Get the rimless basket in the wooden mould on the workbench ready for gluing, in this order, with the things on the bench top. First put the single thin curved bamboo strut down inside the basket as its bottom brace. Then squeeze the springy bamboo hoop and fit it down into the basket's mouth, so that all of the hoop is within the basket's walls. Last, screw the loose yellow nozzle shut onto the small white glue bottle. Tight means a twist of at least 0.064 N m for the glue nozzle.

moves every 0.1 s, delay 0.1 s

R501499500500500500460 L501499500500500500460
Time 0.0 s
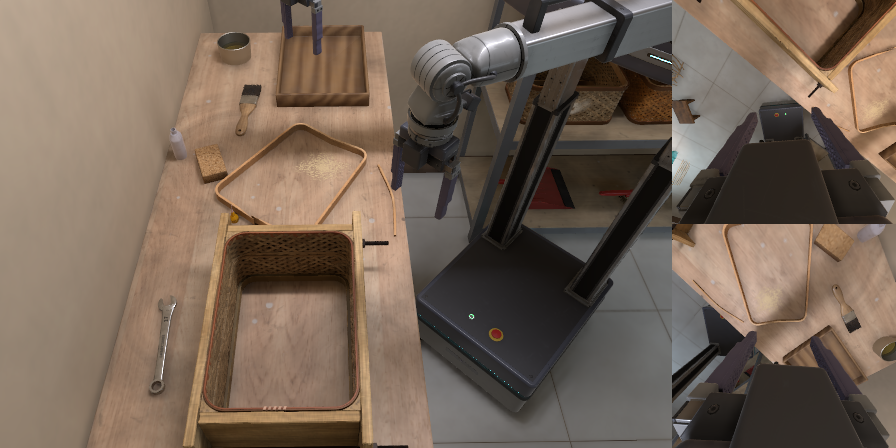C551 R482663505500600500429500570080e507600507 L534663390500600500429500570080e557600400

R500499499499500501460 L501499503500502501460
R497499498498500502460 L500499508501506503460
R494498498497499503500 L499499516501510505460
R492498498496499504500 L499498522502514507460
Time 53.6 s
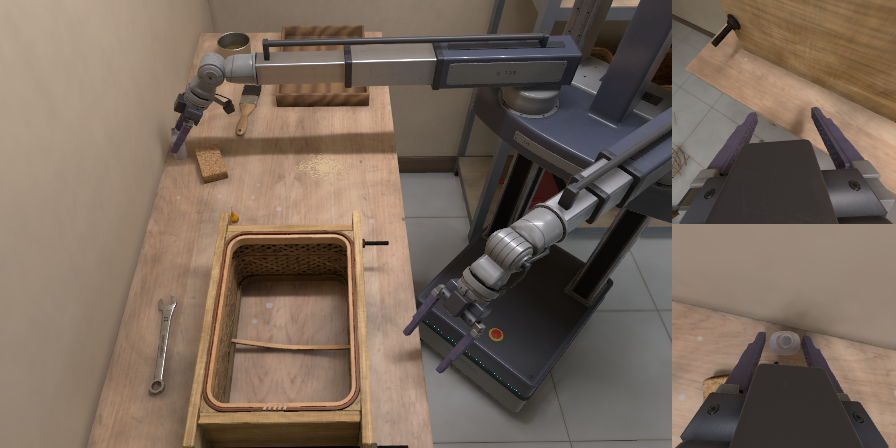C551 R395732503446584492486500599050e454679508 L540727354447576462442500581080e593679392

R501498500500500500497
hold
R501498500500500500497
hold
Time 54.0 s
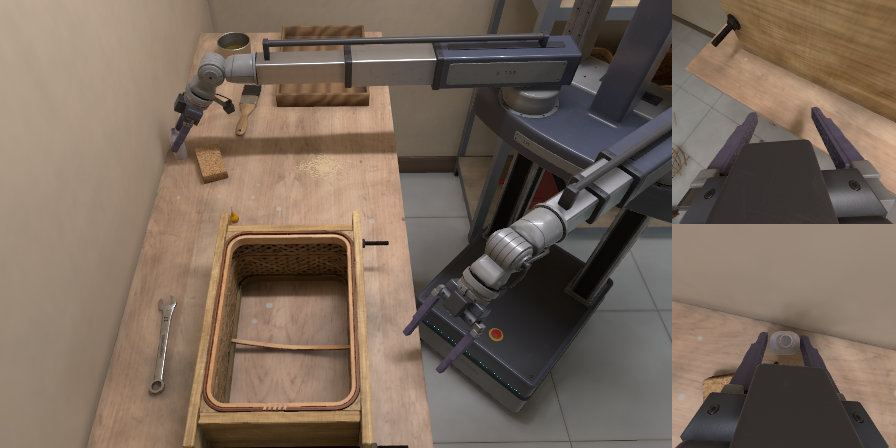C551 R395732503446584492486500599044e454679509 L540727354447576462442500581080e593679392

R501498499500500500497
hold
R501498499500500500497
hold
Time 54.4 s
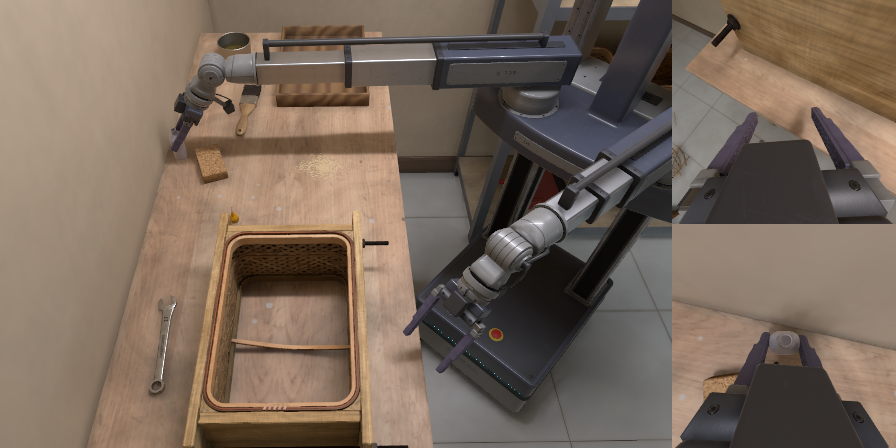C551 R395732503446584492486500599040e454679508 L540727354447576462442500581080e593679392

hold
R501498500500500500497
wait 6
R504498502
R508498504
R513498507
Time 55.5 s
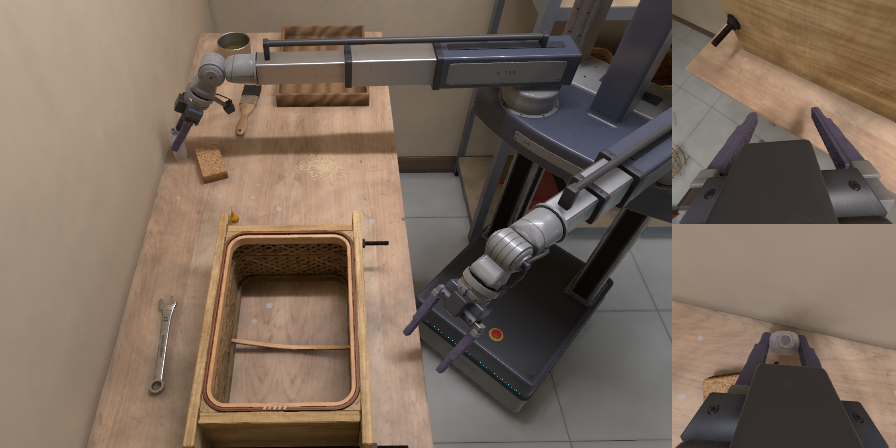C551 R395732503446584492486500599039e454679509 L540727354447576462442500581080e593679392

R516498509
R517498510
R517498509
R513498507
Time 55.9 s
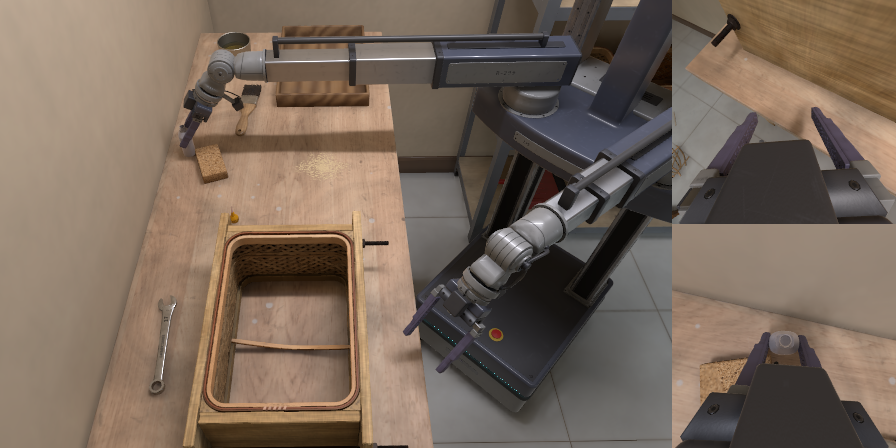C551 R401732506446583492486500599039e460679512 L540727354447576462442500581080e593679392

R508498504
R504499502
hold
hold
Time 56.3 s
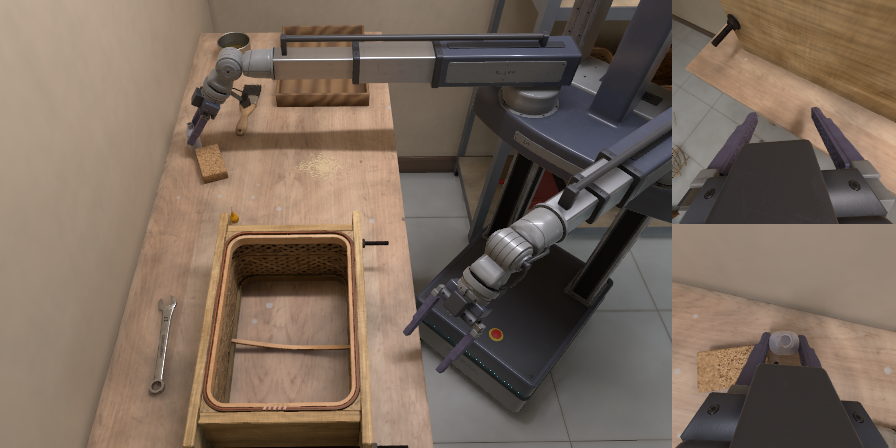C551 R404732509446584492486500599039e463679514 L540727354447576462442500581080e593679392

R501498499500500500516
hold
hold
L501499499
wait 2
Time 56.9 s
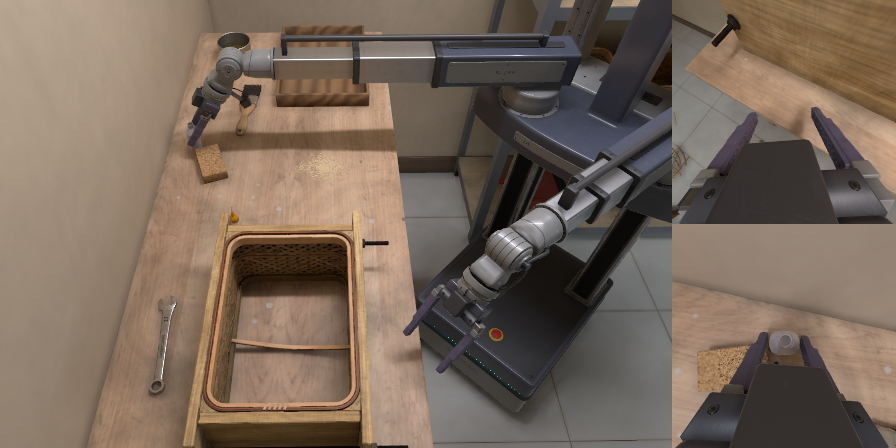C551 R404732508446584492486500599052e464679514 L540727354447576462442500581080e593679392

hold
hold
R511498502
R523498502
R535498498500497500500
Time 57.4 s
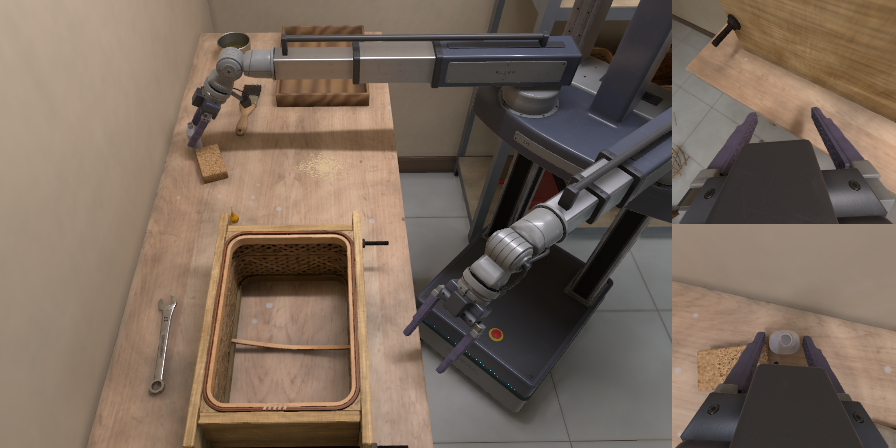C551 R405732509446584492486500599055e465679514 L540727354447576462442500581080e593679392

R540498490500493500500 L501499500
R535498479500488500500
R526498468499484500500
R520498464499482501500
